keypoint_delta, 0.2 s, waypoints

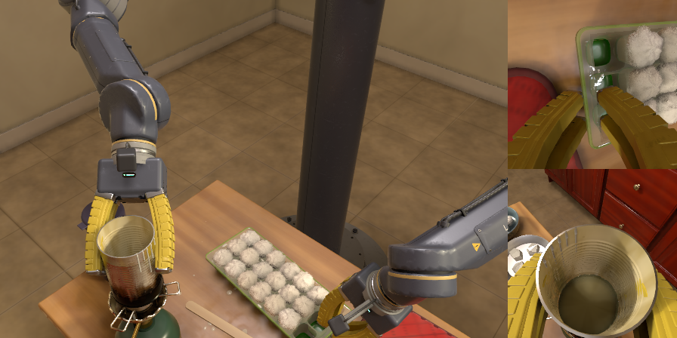R -165 546 430, 4 58 -82, -100 0 -5, 70. L 143 754 477, -37 90 21, -61 -41 68, 12. Camera 781, 0 65 76, 100 -1 0

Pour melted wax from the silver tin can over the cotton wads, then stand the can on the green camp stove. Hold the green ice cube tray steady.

R499512499490500499510500501 L500500500503502497497498503
